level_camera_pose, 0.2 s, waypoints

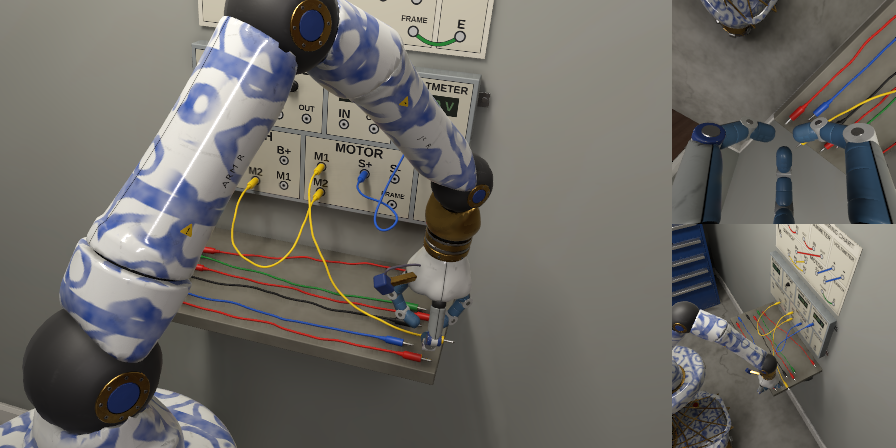R 156 558 731, -5 99 11, 5 -11 99, 22, tips 0 -19 132, 16 10 132, -16 10 133. Base. Camera 1456, 2 47 88, 100 -5 0
R539640433495599511505489599022t500500500i500500500m500500500 B500500500

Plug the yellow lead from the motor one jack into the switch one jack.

R549645435496599510509491599023t500499500
